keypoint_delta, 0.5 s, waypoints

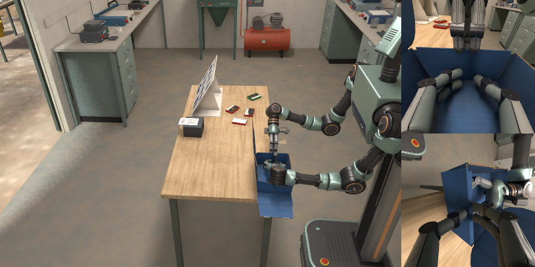R 337 1077 1390, -10 61 -78, -8 -79 -61, 8, tips 0 -11 142, 12 14 145, -12 14 145. L 338 1121 1353, 12 42 90, 99 0 -13, 19, tips 0 19 145, 12 -18 146, -12 -18 147. Base. Camera 1955, -2 56 83, 100 4 0

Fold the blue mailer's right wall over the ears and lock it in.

R500511499500503501500495496t500499501i500503500m500501501 L500502501504500500495500501t500500500i500497501m500500500 B500500500
